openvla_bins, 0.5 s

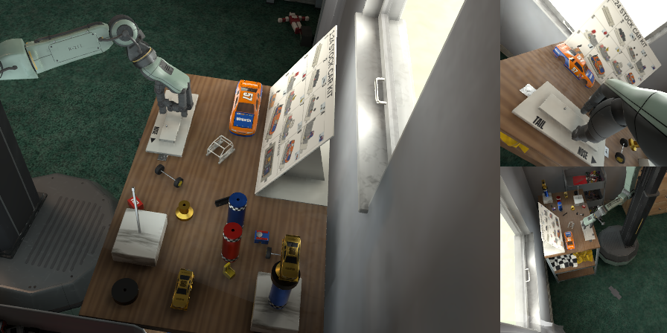R -219 -163 1431, -11 75 65, 99 16 -2, 25, tips 19 29 152, 21 89 154, 7 57 116, -14 46 97. Camera 1850, 9 -63 -77

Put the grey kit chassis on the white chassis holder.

128 128 128 128 128 128 255 128 112 124 131 143 124 129 163 136 127 181 144
